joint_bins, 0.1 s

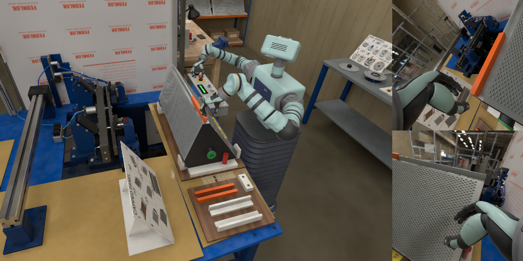R joints -25 69 47 116 132 -85 43, 319 -420 1156, 0 57 -82, 100 0 0, 40, tips 12 13 104, 17 65 105, 4 66 105. L joints 85 71 -44 104 118 -102 65, 490 209 1292, 1 0 -100, -93 36 -1, 25, tips 13 -21 105, 18 -58 106, 4 -58 105. Torso joints 338. Base. Camera 903 1128 1984, -28 -73 -62, -95 32 5

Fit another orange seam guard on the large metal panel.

128 128 128 128 128 128 128 126 128 128 128 128 128 128 128 128 128 119 135 136 119 141 128 99 78 128 128 128 128 128 128 128 128 128 128 128 128 128
